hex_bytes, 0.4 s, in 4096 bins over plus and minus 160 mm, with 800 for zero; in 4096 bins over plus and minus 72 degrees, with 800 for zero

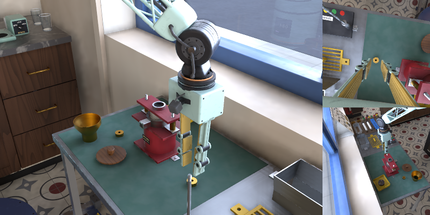R 72 595 748, -2 100 1, -60 -2 80, 39. Base. Camera 677, -1 49 87, 100 2 0

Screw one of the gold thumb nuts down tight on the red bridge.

8077F29208017FD782C69800800800
